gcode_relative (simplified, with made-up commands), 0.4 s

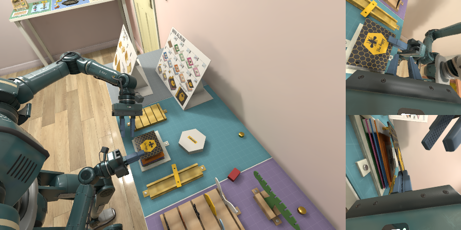R 427 -28 64, 100 0 1, -1 17 99, 1. L 403 46 122, -34 -70 -63, -89 2 46, 26. Base. Camera 434 -433 711, 22 62 -75, 91 -40 -7

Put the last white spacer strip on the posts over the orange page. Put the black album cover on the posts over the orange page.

T1 G91 G1 X-0.3 Y2.4 Z-12.2 A0.0 B0.0 C0.2 S0.0
